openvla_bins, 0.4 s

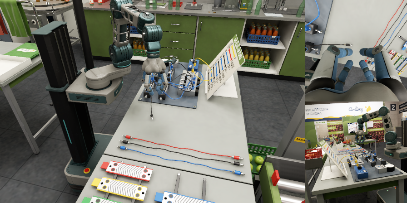R 11 -55 1024, 5 92 39, -55 35 -76, 35, tips 0 -27 157, 27 0 158, 0 27 157, -27 0 158. Base. Camera 1584, -1 -81 -59

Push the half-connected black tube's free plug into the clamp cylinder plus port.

101 139 149 35 151 126 56 128 128 128 128 128 128 128 128 128 128 128 128 128 128 128
